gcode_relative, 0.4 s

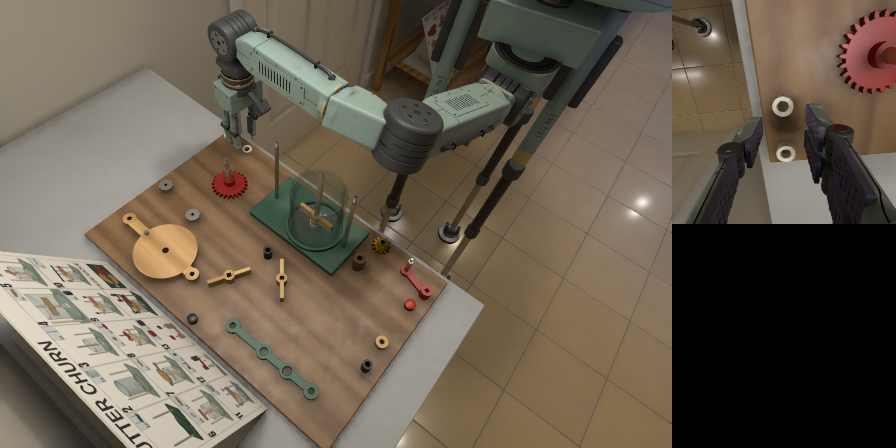R 455 -505 66, 0 -1 -100, 92 -39 0, 39. Base. Camera 1068 -128 807, -54 -11 -84, -36 93 11

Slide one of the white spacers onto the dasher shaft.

G91 G1 X1.8 Y8.5 Z-26.4
